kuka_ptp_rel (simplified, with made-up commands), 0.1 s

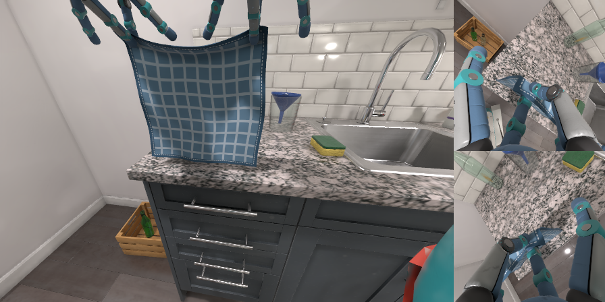R joints 121 66 -93 136 -88 102 138, 370 -273 285, 42 -49 -76, -49 58 -65, 0, tips 0 -7 125, 75 0 122, 0 3 127, -81 0 120. L joints 123 25 -101 80 105 -38 -143, 530 -116 284, 45 -46 -76, 54 -54 65, 0, tips 0 9 125, 75 0 122, 0 -2 126, -81 0 120. Torso joints 512. Camera 150 -54 226, 71 -53 -46, -59 -80 0

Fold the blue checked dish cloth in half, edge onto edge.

R: PTP_REL {A1 -0.75, A2 0.70, A3 -0.45, A4 -0.08, A5 -1.24, A6 -0.33, A7 -0.76}
L: PTP_REL {A1 -0.70, A2 -1.00, A3 0.32, A4 -1.74, A5 0.22, A6 -0.32, A7 -0.93}
L: GRIP(0.1)
